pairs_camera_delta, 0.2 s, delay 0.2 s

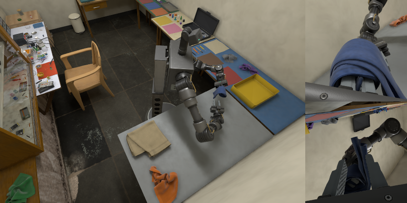R 605 2 1395, 18 -78 59, -98 -15 10, 33. L 643 -91 1368, -19 81 -55, -78 22 59, 4. Base. Camera 2038, 1 -56 -83

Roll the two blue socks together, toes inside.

R: position x=-2 y=+7 z=-4 rotation rx=-0.4 ry=+0.1 rz=+0.1 | L: position x=+0 y=+0 z=+0 rotation rx=+0.0 ry=-0.1 rz=+0.1 grip=-1 | base forward=+0 left=+0 turn_left=+0.0
